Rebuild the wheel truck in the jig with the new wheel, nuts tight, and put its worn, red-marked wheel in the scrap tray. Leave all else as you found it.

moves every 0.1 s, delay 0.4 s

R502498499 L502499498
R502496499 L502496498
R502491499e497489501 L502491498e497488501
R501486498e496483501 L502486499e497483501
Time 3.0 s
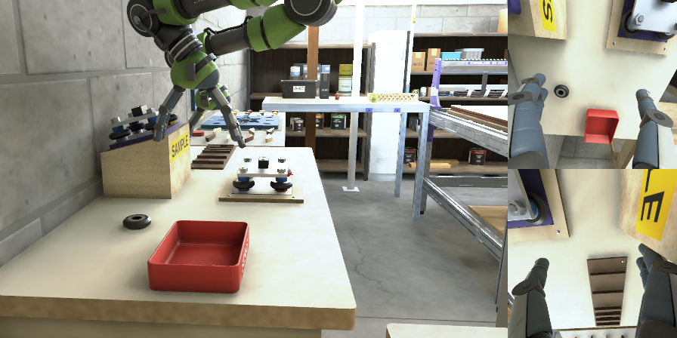C513 R473546534500600500400500506126t500425646i512574647m488574647e532462505 L472528461500600500600500494126t500575645i512426647m488426647e524450414

R501485498e495480501 L502485499e497480502
hold
L502496498
hold
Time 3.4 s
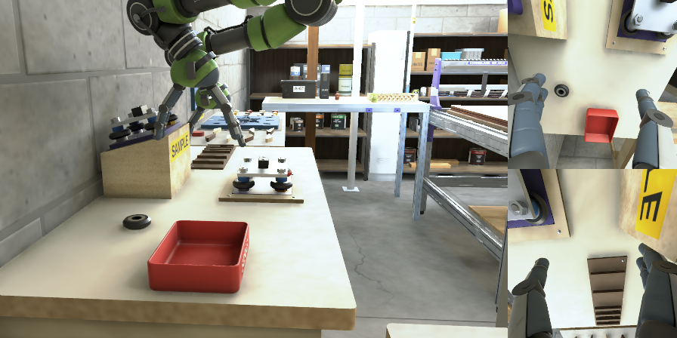C513 R473544534500600500400500506126t500425646i512574647m488574647e533462505 L472526461500600500600500494126t500575645i512426647m488426647e524450414

hold
hold
hold
R502498499
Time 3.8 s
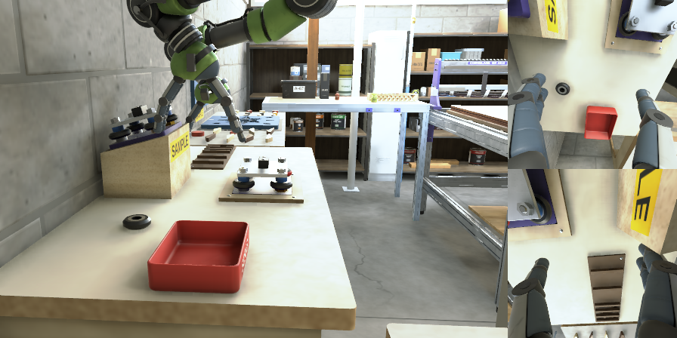C513 R473541534500600500400500506126t500425646i512574647m488574647e532458505 L472524461500600500600500494126t500575645i512426647m488426647e524446414

B496497494
B487492480
B474485462
B463479446
B456475436
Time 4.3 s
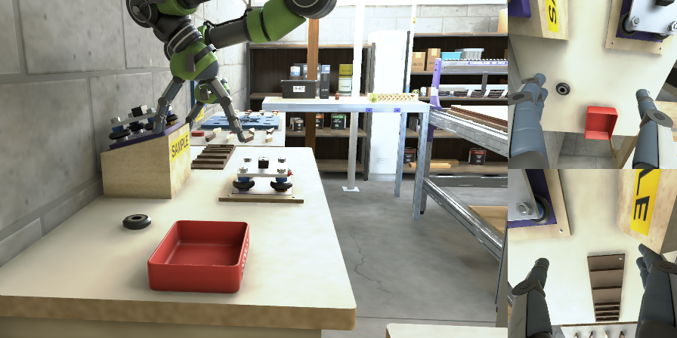C513 R473541534500600500400500506126t500425646i512574647m488574647e532458505 L472524461500600500600500494126t500575645i512426647m488426647e524446414

B454475433
B456476436
B462479445
B472484458
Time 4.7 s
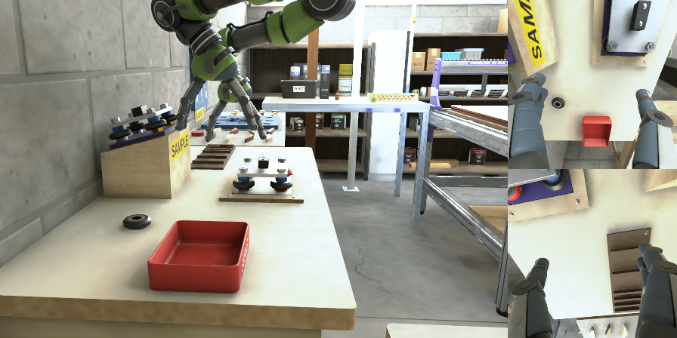C513 R492542550501600500401501516126t500425646i512574647m488574647e550458516 L484524478501600500599499484126t500575645i512426647m488426647e533447427

B485492476
hold
hold
hold
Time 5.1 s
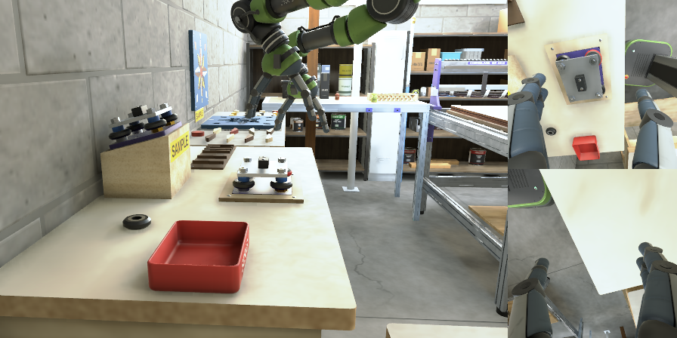C513 R539541579499600499406500534126t500425646i512574647m488574647e587458534 L518523510499600499594500466126t500575645i512426647m488426647e553446449

hold
hold
hold
hold
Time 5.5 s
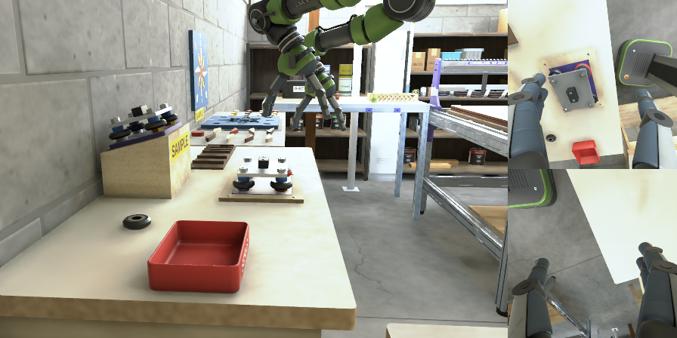C513 R547541583500600500407500537126t500425646i512574647m488574647e594457537 L524524514500600500593500463126t500575645i512426647m488426647e558445454

hold
hold
hold
hold
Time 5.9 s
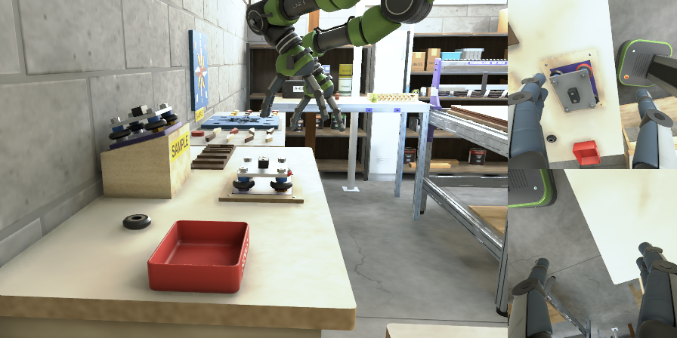C513 R548542583500600500407500537126t500425646i512574647m488574647e595458537 L524524515500600500593500463126t500575645i512426647m488426647e558446454

hold
R493501498507506503500t500504500i500496500m500496500 L493500491500495501500t500496500i500504500m500504500
R481504498514514506500t500512500i500488500m500488500 L481503482500490502500t500488500i500512500m500512500
R469507495521523510500 L466506470500483503500t500488500i500512500m500512500
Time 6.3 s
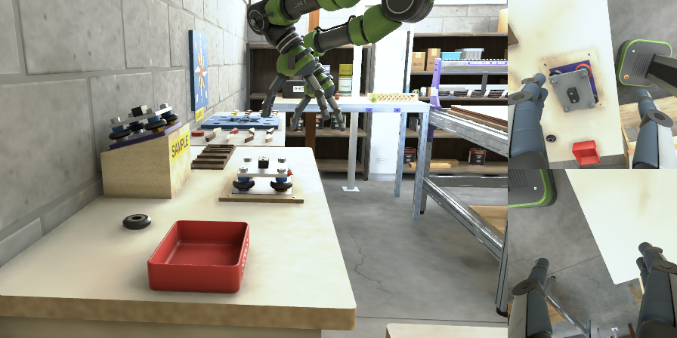C513 R547541583500600500407500537126t500425646i512574647m488574647e595457537 L524524514500600500593500463126t500575645i512426647m488426647e558446454

R463506492524530514500t500511499i500489499m500489499 L458508461501478503500t500489500i500511500m500511500
R461504486525537516500t500511499i500490499m500490499 L452509454501474503500t500489500i500511500m500511500
R463501480523542519500t500511500i500489500m500489500 L452510448501472503500t500489500i500511500m500511500
R468498473519546520500t500512500i500488500m500488500 L454509445500471504500t500489500i500511500m500511500
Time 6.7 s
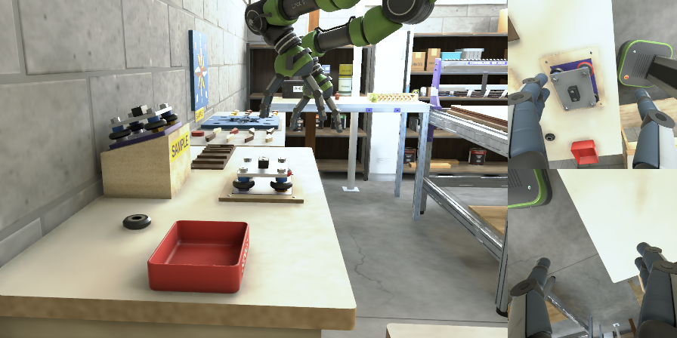C513 R545542583498600506410495543122t500430646i512569647m488569647e595459535 L522524513499600499594500467122t500571646i512431647m488431647e557447452

R474497467514547521500t500513500i500487500m500487500 L457509443500470504500t500489500i500511500m500511500
R479496461508548521500t500512500i500488500m500488500 L460508441500470503500t500489500i500511500m500511500
R483496455503547520500t500512500i500488500m500488500 L463508438500469502500t500489500i500511500m500511500
R487497450498546519500t500512500i500488500m500488500 L465507436500469502500t500498500i500501500m500501500
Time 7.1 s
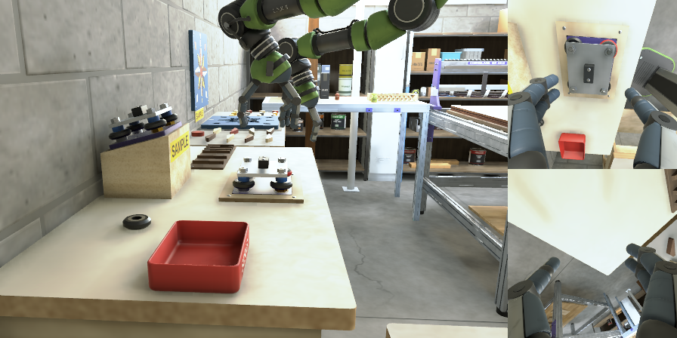C513 R531544581490593536435466568093t500444645i512555646m488555646e597464527 L506528499496600500600504494093t500556646i512445647m488445647e552452442

R490498446494544518500t500512500i500488500m500488500 L469506434500469502500t500490498i500508499m500508499
R493498443490542517500t500512500i500488500m500488500 L473506433500469501500t500497500i500503500m500503500
R494498442487540515500t500512500i500488500m500488500 L477505432501468501500t500495500i500505500m500505500
R495497440484538514500t500509498i500493499m500493499 L481504432501468500500t500490499i500508499m500508499
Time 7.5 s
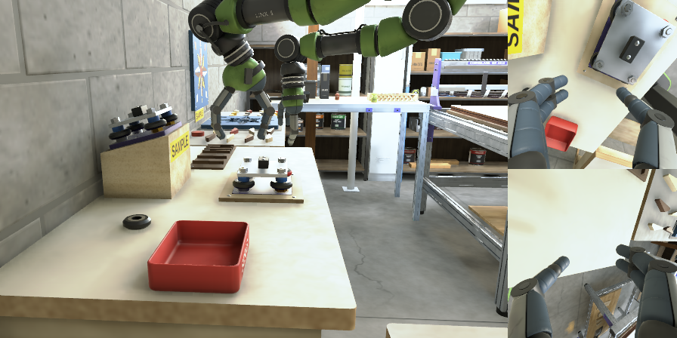C513 R523543569494585553490447584065t500459645i512541647m488541647e601470517 L491531479494600498595507529068t500543646i512458647m488458647e550458429

R495497439482536512500t500502500i500498500m500498500 L485503431501467500500t500477494i500517497m500517497
R496495440480533511500t500506498i500495499m500495499 L489503430501467500500t500501500i500501500m500501500
R496494442480530510500t500517494i500486496m500486496 L493502430502467500500
R496493446480526508500t500503500i500497500m500497500 L497501432503467499500
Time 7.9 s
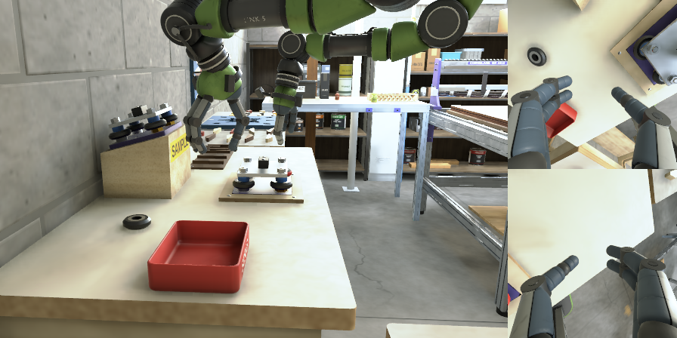C513 R520543550502589545542458580037t500473646i512527647m488527647e607474510 L481533457494600496578508562057t500537645i512463647m488463647e550464416

R497492452482522506500t500510497i500491498m500491498 L501500435503468499500
R498492461484517505500t500490504i500506502m500506502 L504499442503471499500i500498500m500498500
R498493470487513504500 L506499449502474499500
R500496481492508503500 L506498459502478499500
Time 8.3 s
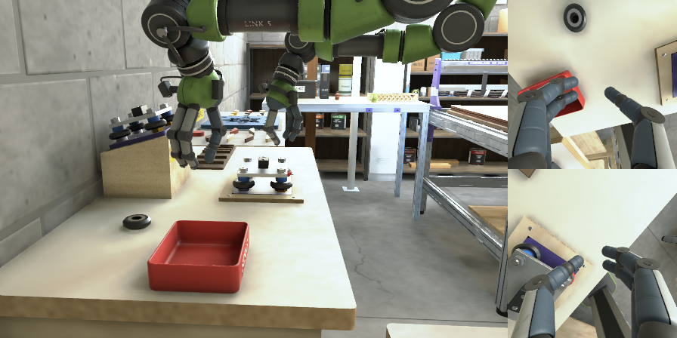C513 R518542530504597524576482563020t500482643i512519645m488519645e612477505 L476534433496600495549506587044t500530645i512469646m488469646e555469403

R500497491496504501500 L506498468502483499500
L505498481501490499500
hold
R501500501 L501499498
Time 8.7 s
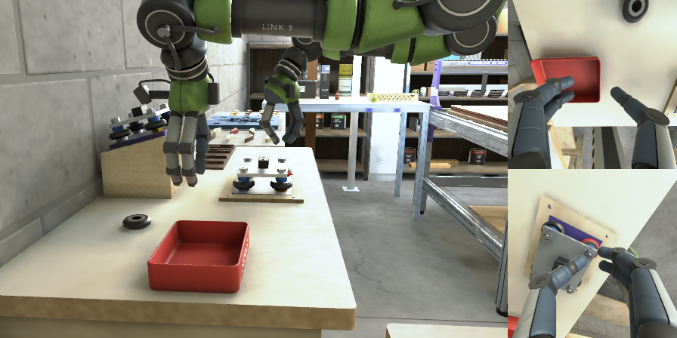C513 R516539514501600504589497546020t500481644i512518646m488518646e616479502 L477534413499600499515502599053t500536645i512466646m488466646e561473394

hold
hold
hold
hold
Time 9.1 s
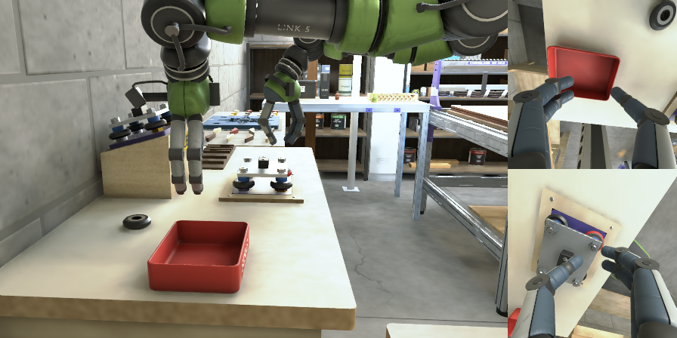C513 R516539512500600500590500543026t500477646i512521646m488521646e617479502 L478534404500600500500500600053t500536645i512465646m488465646e564475391

hold
L502499500
R502499500 L502498500
R503499500
L502498500
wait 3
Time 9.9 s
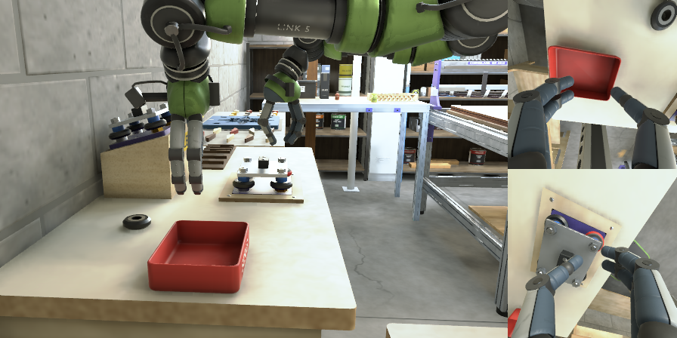C513 R516539512500600501590500543026t500477646i512521646m488521646e617479502 L478534404500600500500500600053t500536645i512465646m488465646e564475391

R500510500
R499521500
R499527500499499500500
R500524500
R501515500
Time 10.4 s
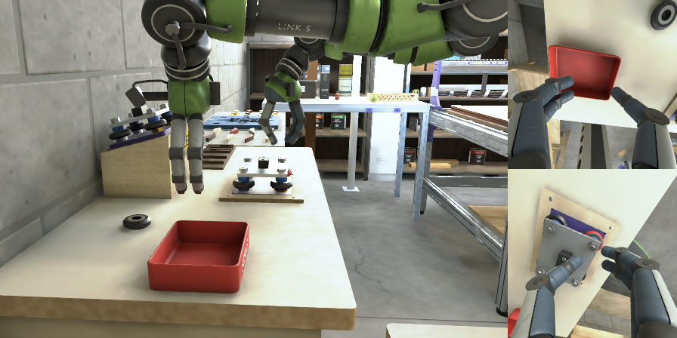C513 R517539512500600501590500543026t500477646i512521646m488521646e617479502 L478534404500600500500500600053t500536645i512465646m488465646e565475391

hold
R501502500
hold
hold
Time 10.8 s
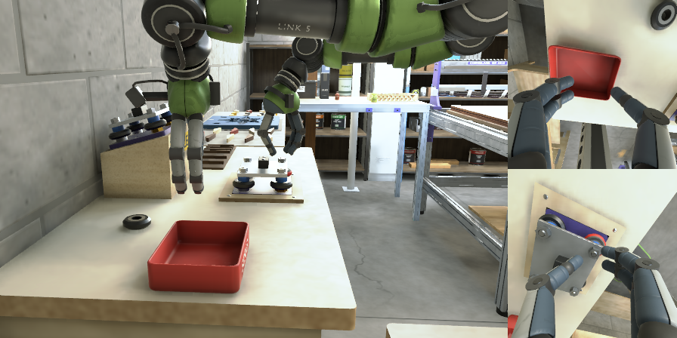C513 R516546512500600500590500544026t500477646i512521646m488521646e616478502 L478534404500600500500500600053t500536645i512465646m488465646e565475391

hold
hold
R501500501t500509500i500493501m500493501
R501502501501499501500t500503499i500499500m500499500
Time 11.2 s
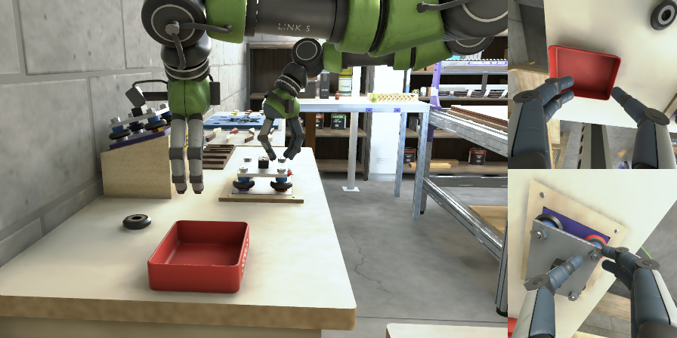C513 R516548512500600500590500544026t500477646i512521646m488521646e615478502 L478534404500600500500500600053t500536645i512465646m488465646e565475391

Rt500513495i500491497m500491497
R501501500500498500500t500505500i500494500m500494500
Rt500502501i500496501m500496501
Rt500500502i500498501m500503501
R501501500500499500500t500502499i500498499m500497499
R501502501t500512495i500491496m500490496
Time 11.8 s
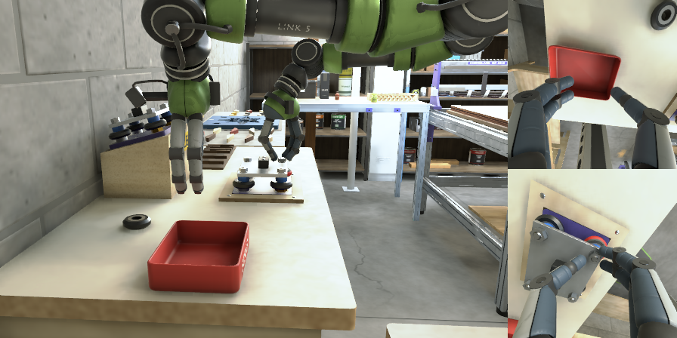C513 R516549512500600500590500544017t500483644i512517646m488517646e616478502 L478534404500600500500500600053t500536645i512465646m488465646e565475391

R501503500t500519490i500485493m500483493
R502503500500498501500t500518491i500485494m500483494
R502503500500494500500t500512494i500490496m500487495
R502504500500489500500t500508497
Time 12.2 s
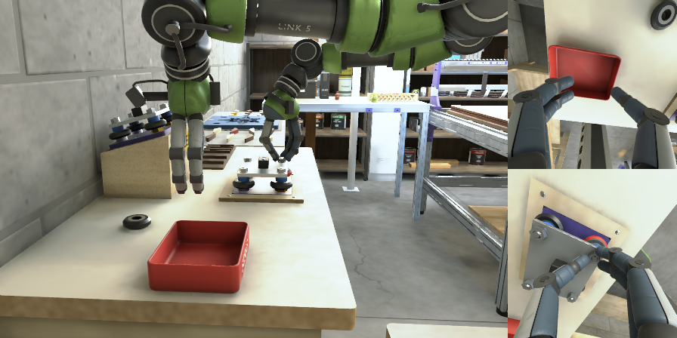C513 R516549512500600500589500546010t500487645i512513646m488515646e615478502 L478534404500600500500500600053t500536645i512465646m488465646e565475391

R502504500500483500500t500509496
R502504500500478500500i500490496m500487495
R502504500500472500500t500510495
R502504500500465499500t500511495i500489495m500486494
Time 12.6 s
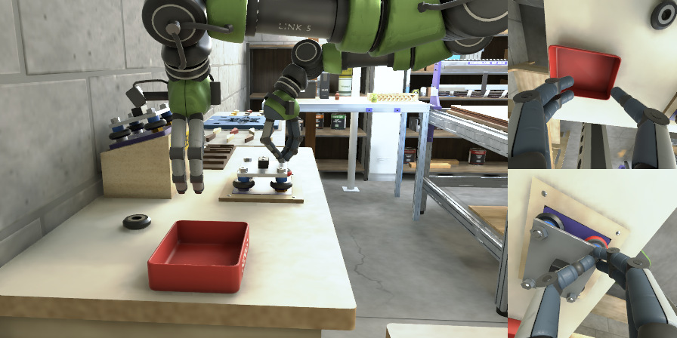C513 R516549512499600500588501548000t500494641i512509645m488512646e615478502 L478534404500600500500500600053t500536645i512465646m488465646e565475391

R503504500500454499500
R503504500500443499500t500512494i500488495m500485494
R503503500500436500500t500513493i500487494m500484493
R503502501500434500500
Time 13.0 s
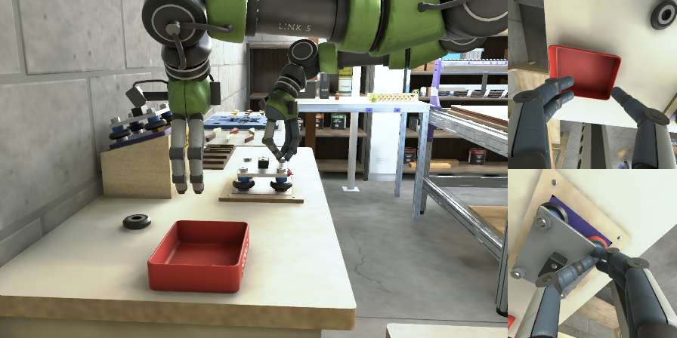C513 R516549512499600500575500567000t500494641i512509645m488512646e612477504 L478534404500600500500500600053t500536645i512465646m488465646e565475391

R503502501500433499500t500515492i500486493m500483492
R503501501500433499500
R503500502500433499500t500516492i500485493m500482492
R503500502500433499500t500517490i500484492m500481491
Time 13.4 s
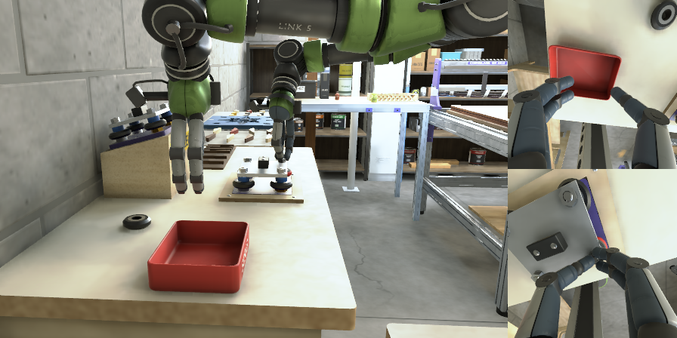C513 R516549511499600501524499597000t500494641i512509645m488512646e602472507 L478534404500600500500500600053t500536645i512465646m488465646e565475391

R503500502500433499500
R503500502500433499500
R503500502500433499500
R502500502501432500500
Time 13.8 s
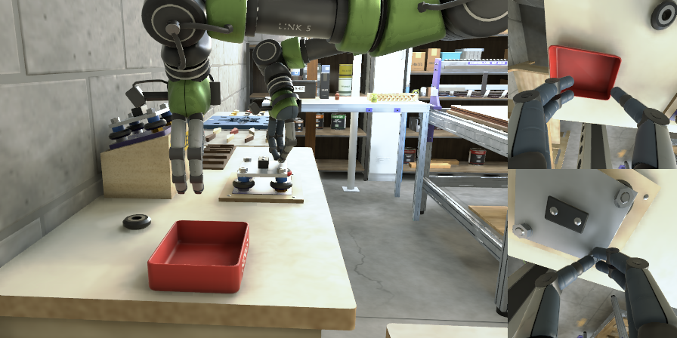C513 R517549512499600501450499586000t500494641i512508645m488511646e588463509 L478534404500600500500500600053t500536645i512465646m488465646e565475391

R502500503501432500500
R501500503501432500500
R501500502501433500500
R501500502501433500500
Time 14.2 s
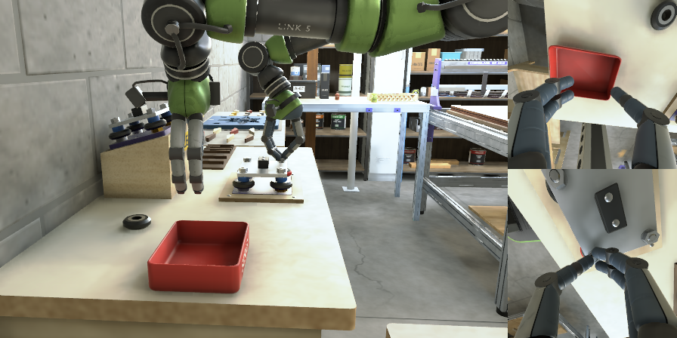C513 R517549512499600500404500527000t500493641i512508645m488511646e577454506 L478534404500600500500500600053t500536645i512465646m488465646e565475391

R500500502501433500500
R500500502501433500500
R500501501501433500500
R500501501501433501500
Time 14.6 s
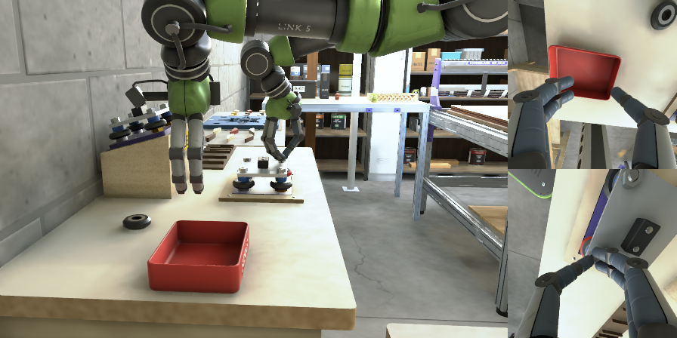C513 R517549512500600499413499451000t500493641i512508645m488511646e582459500 L478534404500600500500500600053t500536645i512465646m488465646e565475391

R499501501501432501500
R499501500501432501500
R500501500500432501500
R500501499500433501500
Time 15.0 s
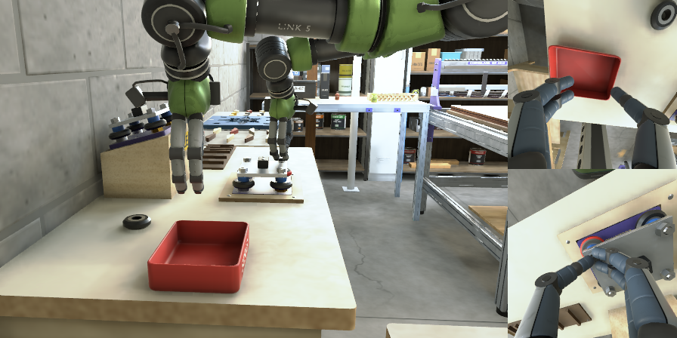C513 R517549513500600499472499404000t500494641i512508645m488511646e595469496 L478534404500600500500500600053t500536645i512465646m488465646e565475391

R500501499500435501500
R500501499501438501500
R500501499501454502500
hold
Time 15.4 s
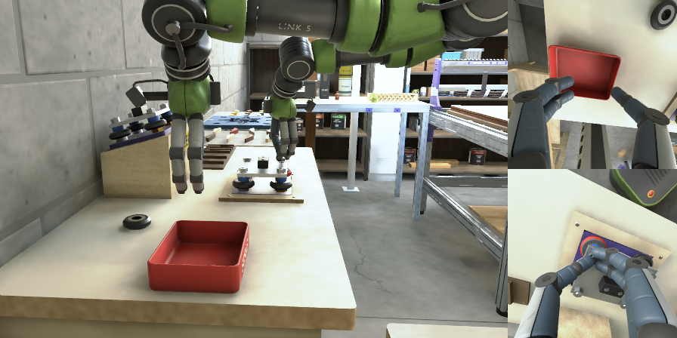C513 R516549513501600500548499412000t500494641i512508645m488511646e609476496 L478534404500600500500500600053t500536645i512465646m488465646e565475391

R501501500500490501500
hold
hold
hold
